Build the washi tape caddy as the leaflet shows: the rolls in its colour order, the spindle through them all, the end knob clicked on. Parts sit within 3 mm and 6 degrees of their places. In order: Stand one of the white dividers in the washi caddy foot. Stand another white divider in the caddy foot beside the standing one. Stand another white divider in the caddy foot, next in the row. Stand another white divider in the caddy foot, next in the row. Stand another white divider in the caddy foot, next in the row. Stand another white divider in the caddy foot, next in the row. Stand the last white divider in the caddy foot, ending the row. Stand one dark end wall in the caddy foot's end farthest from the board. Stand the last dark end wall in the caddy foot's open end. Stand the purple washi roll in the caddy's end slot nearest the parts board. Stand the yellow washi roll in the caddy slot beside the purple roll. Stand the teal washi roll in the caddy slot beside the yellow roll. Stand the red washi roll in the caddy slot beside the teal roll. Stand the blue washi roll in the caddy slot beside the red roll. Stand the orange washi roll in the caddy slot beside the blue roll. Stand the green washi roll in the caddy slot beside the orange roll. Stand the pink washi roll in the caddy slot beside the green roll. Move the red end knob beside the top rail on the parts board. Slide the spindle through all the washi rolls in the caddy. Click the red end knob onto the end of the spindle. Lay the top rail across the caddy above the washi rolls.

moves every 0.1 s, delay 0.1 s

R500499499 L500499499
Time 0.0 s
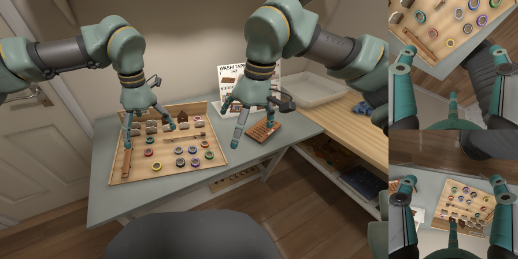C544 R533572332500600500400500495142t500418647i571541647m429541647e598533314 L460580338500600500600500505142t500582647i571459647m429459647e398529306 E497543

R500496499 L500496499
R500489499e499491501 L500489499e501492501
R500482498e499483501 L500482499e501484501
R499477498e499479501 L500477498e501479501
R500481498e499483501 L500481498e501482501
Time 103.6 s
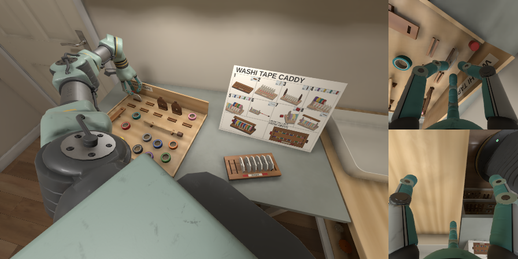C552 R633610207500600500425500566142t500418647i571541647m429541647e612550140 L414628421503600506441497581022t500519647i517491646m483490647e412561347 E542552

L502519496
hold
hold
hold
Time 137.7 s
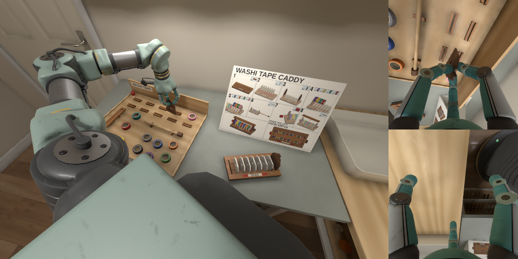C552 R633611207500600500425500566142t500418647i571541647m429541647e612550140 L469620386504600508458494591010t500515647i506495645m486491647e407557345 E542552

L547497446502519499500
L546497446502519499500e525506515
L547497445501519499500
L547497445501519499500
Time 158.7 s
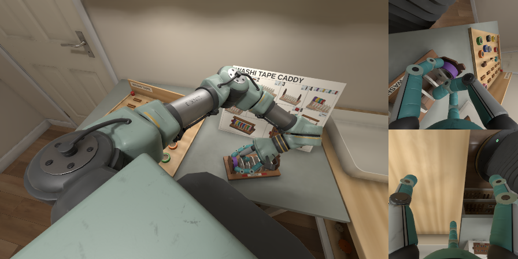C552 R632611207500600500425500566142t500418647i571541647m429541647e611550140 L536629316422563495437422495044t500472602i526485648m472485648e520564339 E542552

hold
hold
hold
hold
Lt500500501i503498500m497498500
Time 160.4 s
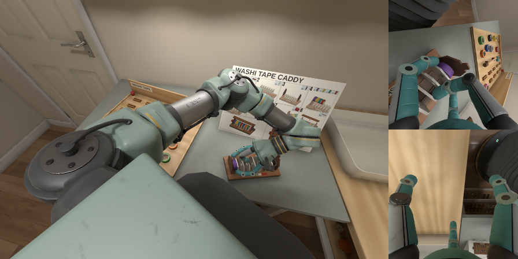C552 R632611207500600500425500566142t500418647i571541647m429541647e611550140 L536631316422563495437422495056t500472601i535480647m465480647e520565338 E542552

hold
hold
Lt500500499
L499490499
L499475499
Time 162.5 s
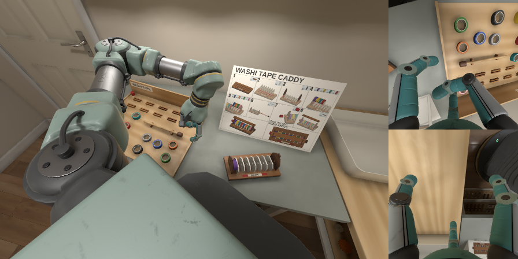C552 R633611207500600500425500566142t500418647i571541647m429541647e611550140 L488616342475597497403475497057t500472602i536479647m465480647e434554359 E542552

L428514516501501477500
L428514514501501477500
L427514512501501477500t500500499e414480412
L427514509501501476500e428481408
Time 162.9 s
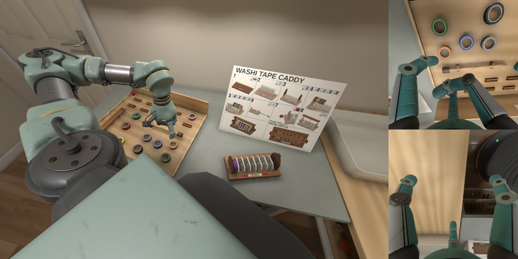C552 R633610207500600500425500566142t500418647i571541647m429541647e612550140 L467622348500600497400500499057t500472603i536479647m465480647e398553338 E542552

L427514505501501476500
L427515501501500476500
L427515498502500477500t500500501
L427515496502500477500e476508433
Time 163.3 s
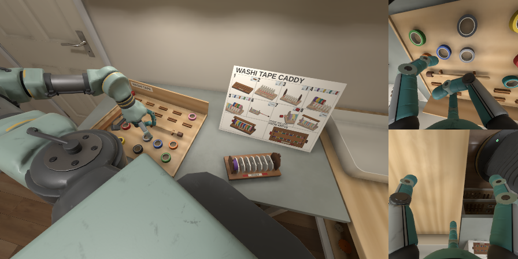C552 R633611207500600500425500566142t500418647i571541647m429541647e612550140 L444627350526597497403526500057t500471602i536479647m465480647e378547310 E542552

L427516495502501478500e483515445
L428516494502501478500t500500499e489523456
L434518494501502479500e494526471
Re500500500 L444521495501501482500
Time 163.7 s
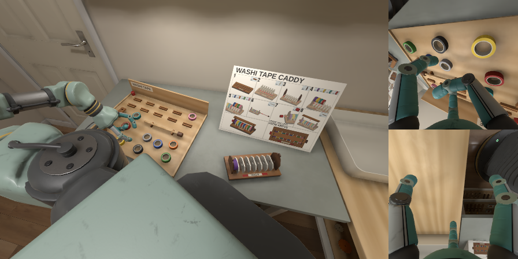C552 R633611207500600500425500566142t500418647i571541647m429541647e612550141 L422632349548587498413548500057t500471602i536479647m465480647e371550291 E542552

L460518496501501487500t500500501
L476512498t500500501
L489506498501501497500
L497501499
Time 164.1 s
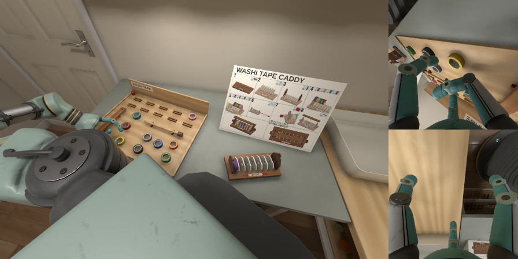C552 R633610208500600500425500566142t500418647i571541647m429541647e612550141 L408637347563578498422563502057t500471602i536479647m465480647e371557287 E542552

Lt500500499
hold
L500500499
L499507499t500500501
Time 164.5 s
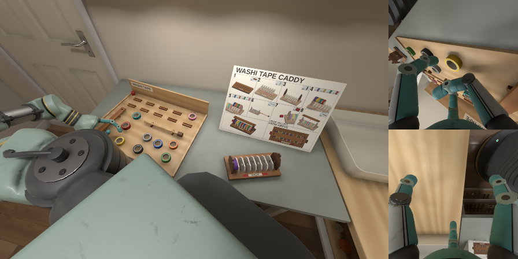C552 R633610208500600500425500566142t500418647i571541647m429541647e612550141 L407638347563578498422563502057t500471602i536479647m465480647e371558287 E542552

L499514499t500500501
L499518499
L500517499e502512503
L500511499t500500499e501509500
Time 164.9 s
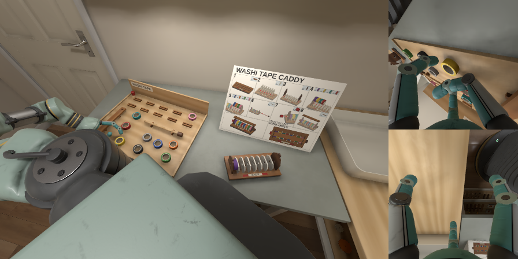C552 R633610208500600500425500566142t500418647i571541647m429541647e612550141 L406642347563578498423563502057t500471603i536479647m465480647e371559288 E542552

hold
hold
Lt500500501
hold
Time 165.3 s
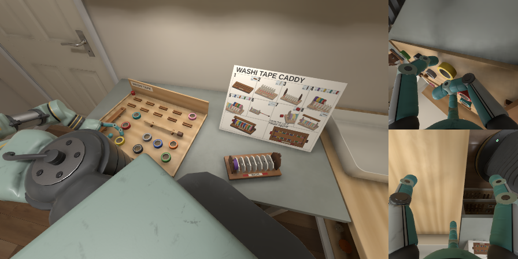C552 R633610208500600500425500566142t500418647i571541647m429541647e612550141 L407644347563578498422563502057t500471602i536479647m465480647e372562289 E542552

hold
hold
Lt500500499
L501499499
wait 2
Lt500500501
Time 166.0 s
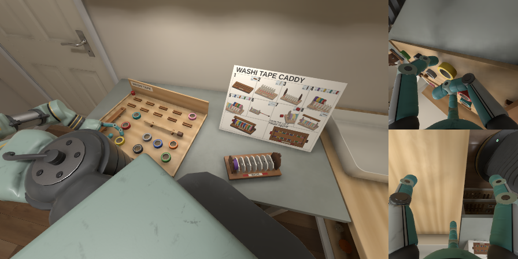C552 R633610208500600500425500566142t500418647i571541647m429541647e612550141 L407644347563578498422563502057t500471602i536479647m465480647e372561289 E542552

hold
hold
Lt500500499
Li497502500m503502500
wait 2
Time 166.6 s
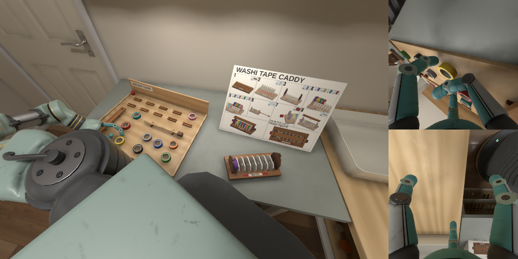C552 R633610208500600500425500566142t500418647i571541647m429541647e612550141 L407644347563578498422563502056t500471602i534480647m466481647e372561289 E542552

Lt500500501i497502500m503502500
Lm503502500
Li497501500m503501500
Lt500500499i497501500m503501500
Li497501500m503501500
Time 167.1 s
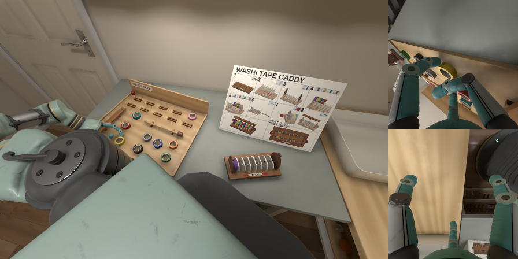C552 R633610208500600500425500566142t500418647i571541647m429541647e612550141 L407644347563578498422563502049t500471602i530482647m471483647e372561289 E542552

Li497502500m503502500
Lt500500501m503502500
Li497502500m503502500
Lm503502500
Lm504502499
Lt500501499i497502500m505502499
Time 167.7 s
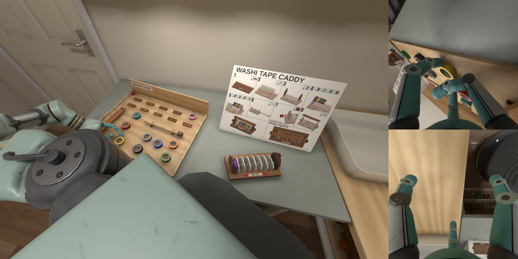C552 R633610208500600500425500566142t500418647i571541647m429541647e612550141 L407644347563578498422563502045t500471603i528484647m473485647e372561289 E542552

L499498500
L501487500500500501500i496502499
L506475500500500502500i495502499m505501499
L525467501500500506500
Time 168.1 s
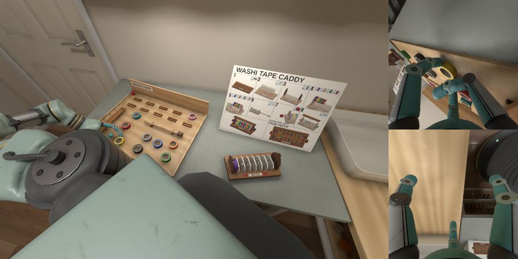C552 R633610208500600500425500566142t500418647i571541647m429541647e612550141 L407643347563578498422563502044t500472602i528485648m474486647e372561288 E542552

L544467502500499511500e499473502
L562471504500499515500e501473513
L571476505500498517500e506475526
L574480506500498517500e511479541
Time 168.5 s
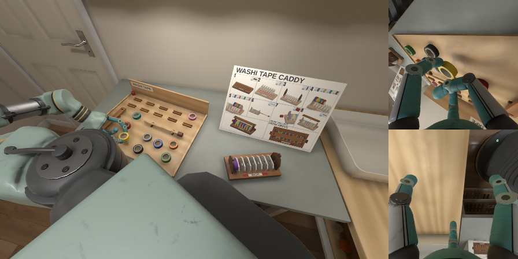C552 R633611208500600500425500566142t500418647i571541647m429541647e612550141 L418634348555584498416555502043t500472602i528485648m474486647e371553289 E542552

L576483505500498517500e516484552
L576483505500498517500e524491564
L576484505500498518500e533501573
L575483506500498518500
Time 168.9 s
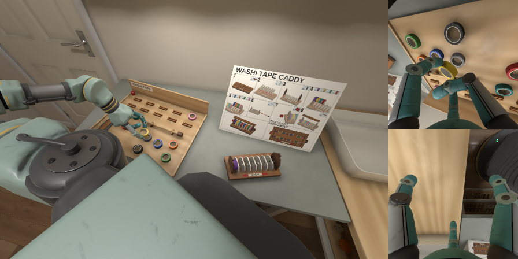C552 R633610208500600500425500566142t500418647i571541647m429541647e612550141 L441629350537593498407537500043t500472602i528485648m474486647e375547304 E542552

L575484507500498518500
L575484508500498518500
L575484509500498518500
L575484509500498518500
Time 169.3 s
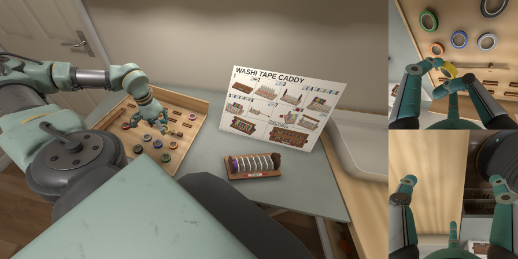C552 R633611207500600500425500566142t500418647i571541647m429541647e612550140 L464624353517599498401517499043t500472602i528485648m474486647e390551330 E542552

L575483507500498518500
L575483503500498519500e606504559
L575483496500498519500e612494548
L572483485501498519500e614490535
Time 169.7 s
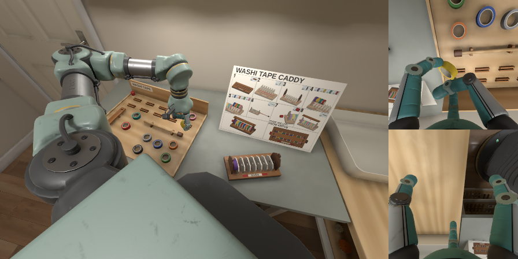C552 R633611207500600500425500566142t500418647i571541647m429541647e612550140 L488620355497600497400497497043t500472602i528485648m474486647e419556353 E542552

Re501500501 L568483473501499519500
L561484460501499518500
L555486451500499517500
L552486446500498516500
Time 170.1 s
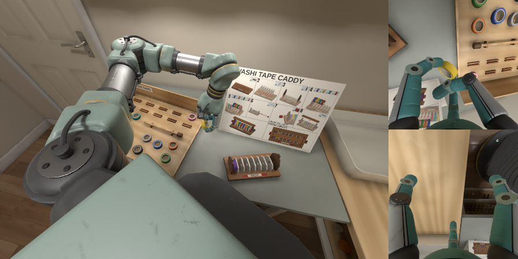C552 R633611207500600500425500566142t500418647i571541647m429541647e611550140 L509615349476597497403476495043t500472602i528485648m474486647e454553362 E542552

L550486444500498516500
L549488444499499516500
L548490445499499516500
L545502448499499515500
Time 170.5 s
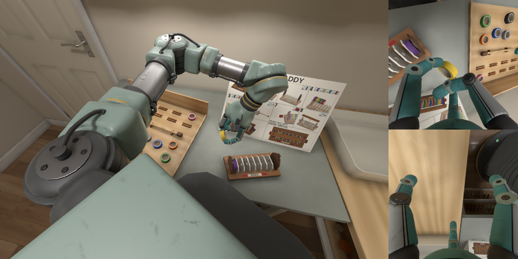C552 R632611207500600500425500566142t500418647i571541647m429541647e611550140 L526611332459591496409459493043t500472602i528485648m474486647e484551359 E542552

L539516454500499513500
L525533468
L512541483
L503533494
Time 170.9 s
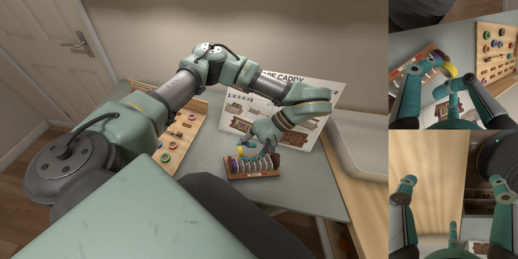C552 R632611207500600500425500566142t500418647i571541647m429541647e610550140 L538614317445583495417445493043t500472602i528485648m474486647e507554349 E542552

L499519499
L499507500
L499502499500500500500
hold
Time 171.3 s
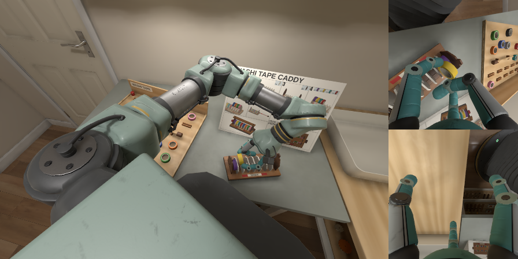C552 R632611207500600500425500566142t500418647i571541647m429541647e611550140 L540623316444583495417444493043t500472602i528485648m474486647e510560347 E542552

hold
hold
hold
hold
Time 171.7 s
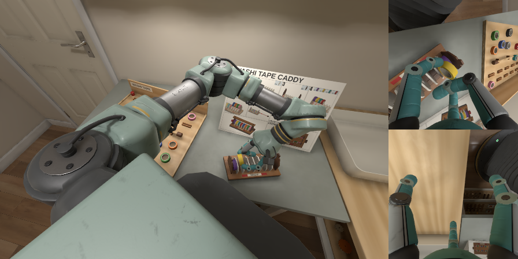C552 R632611207500600500425500566142t500418647i571541647m429541647e611550140 L540623316444583495418444493043t500472602i528485648m474486647e510561347 E542552

hold
L498498500
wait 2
L498503502499499500500
L498507503
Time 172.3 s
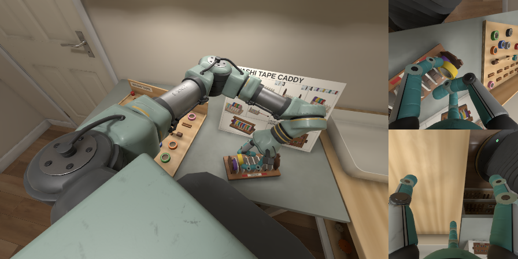C552 R632611207500600500425500566142t500418647i571541647m429541647e611550140 L540623316444583495417444493043t500472602i528485648m474486647e510560348 E542552

L498508503
L499504502500499499500
L499501501
hold
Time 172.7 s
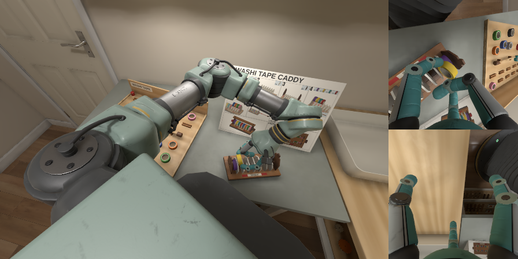C552 R632611207500600500425500566142t500418647i571541647m429541647e611550140 L540625316444583494418444492043t500472602i528485648m474486647e509562348 E542552

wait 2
L498499499
L497500499
hold
L497502499500500501500
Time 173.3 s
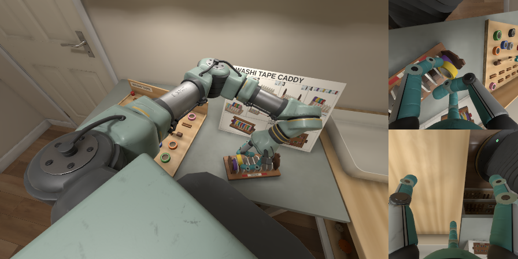C552 R632611207500600500425500566142t500418647i571541647m429541647e611550140 L539625316445583494417444492043t500472602i528485648m474486647e509562348 E542552

L500503500500500505500
L503506500499500510500
L506508500499500516500
L508510500499500519500
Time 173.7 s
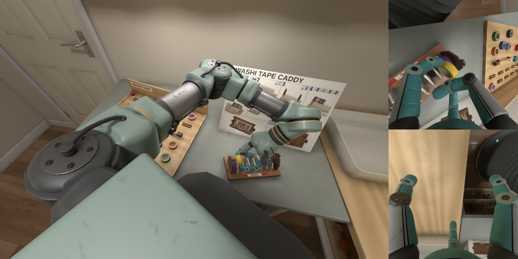C552 R632611207500600500425500566142t500418647i571541647m429541647e611550140 L540626316441581494420441492043t500472602i528485648m474486647e511563346 E542552

L507510500499500517500
L505509500499500512500
L502509500499500508500
L500508500500501506500
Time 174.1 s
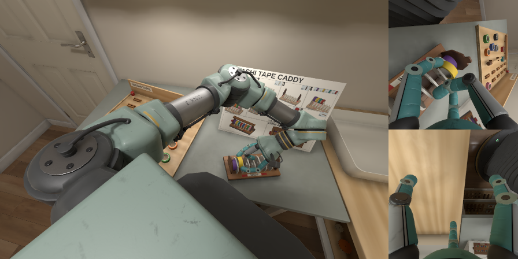C552 R632611207500600500425500566142t500418647i571541647m429541647e610550140 L541629316427568492433426493043t500472602i528485648m474486647e521563338 E542552

L499506500
hold
L499500500500500501500
hold
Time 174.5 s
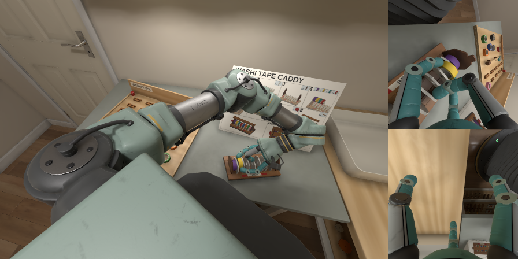C552 R632611207500600500425500566142t500418647i571541647m429541647e611550140 L542632316423564493437423494043t500472602i528486648m474486647e525564335 E542552

L499499500
hold
hold
Li503498500m497498500
Lm498499500
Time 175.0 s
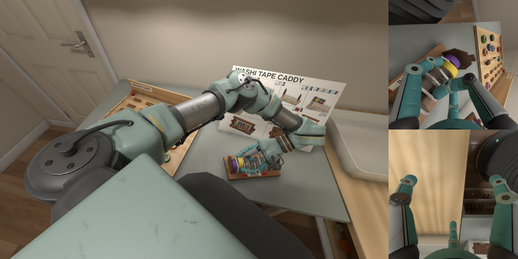C552 R632611207500600500425500566142t500418647i571541647m429541647e611550140 L542632317423563492437422494043t500472602i528486648m474486647e525564334 E542552

Lt500499501
Li502498500m498498500
Li502497500m498498500
Lt500500499i502497500m497498500
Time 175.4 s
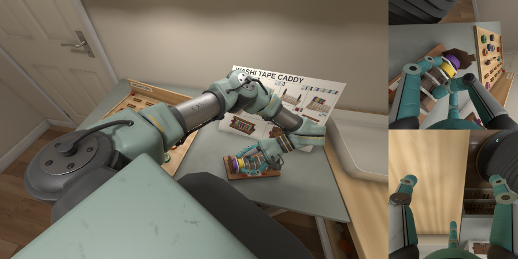C552 R632611207500600500425500566142t500418647i571541647m429541647e611550140 L542632317423563492437422494047t500472603i531485648m472485647e525564334 E542552

Li502497500m497498500
Li503497500m497498500
Lt500500501i503497500m497498500
Li503497500m497498500
Li504497500m497498500
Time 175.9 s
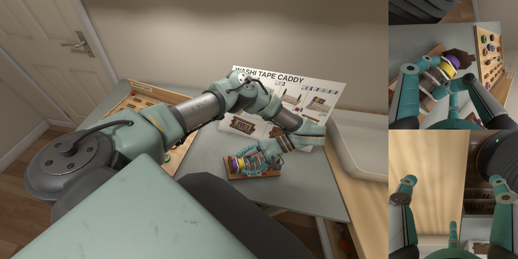C552 R632611207500600500425500566142t500418647i571541647m429541647e611550140 L542632317423563492437423494054t500471602i535482648m468482647e525564334 E542552

Li504498500
Lt500500499
Li500501500
L498491499i498500500m499499500
L499476498i497500499
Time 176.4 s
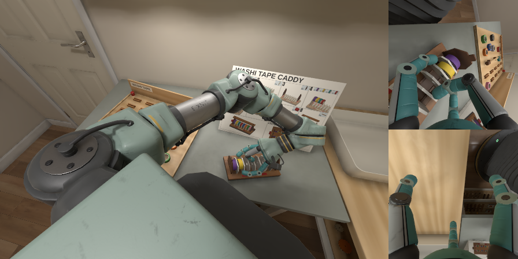C552 R632611207500600500425500566142t500418647i571541647m429541647e611550140 L542632317423563493437423494059t500471602i539480648m465481647e525564334 E542552

L502462494
L506456488m500499499
L507462485t500500501
L505475488t500501500
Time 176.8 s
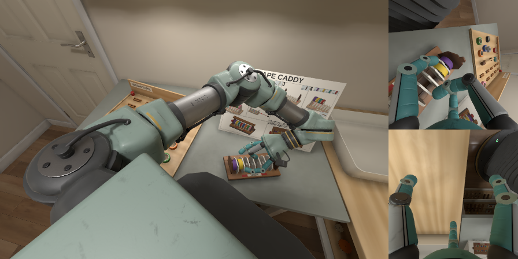C552 R632611207500600500425500566142t500418647i571541647m429541647e611550140 L543623315423563493437423493058t500471602i536480647m464480647e525557335 E542552

hold
Lt500500499
Lt500499500
hold
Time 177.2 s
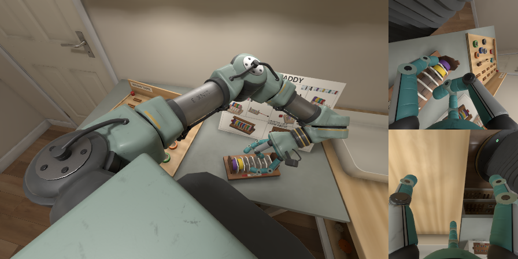C552 R632611207500600500425500566142t500418647i571541647m429541647e611550140 L545617312423563493437423493057t500472602i536480647m465479646e526553334 E542552

Lt500500501 B499501501
B495506510
Lt500501499 B487515525
B478525542
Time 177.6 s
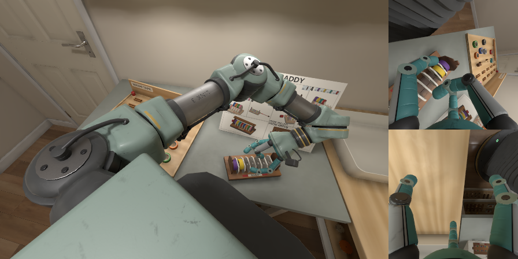C552 R632611207499600500425499566142t500418647i571541647m429541647e609550140 L544617312423563493437422493058t500472602i536480647m464479646e525553334 E542552

B470533556
Lt500500501 B466537564
B464539566
B466537563
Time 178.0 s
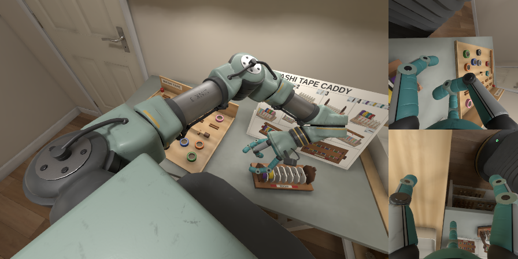C552 R631610207500600500425500566142t500418647i571541647m429541647e610550139 L544617312423563492437423494057t500472601i536480647m464479646e525553334 E542552

B471531554
Lt500500499 B479522540
B489513522
hold
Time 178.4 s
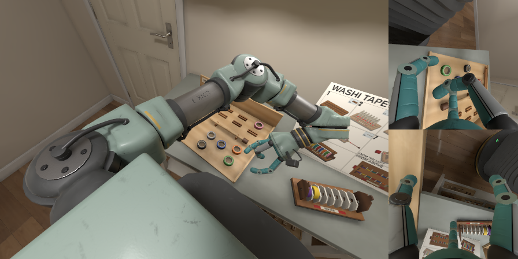C552 R633610207500600500425500566142t500418647i571541647m429541647e613550139 L546617312423564492437423494057t500472602i536480647m464479646e529553333 E542552

Lt500500501
hold
hold
hold
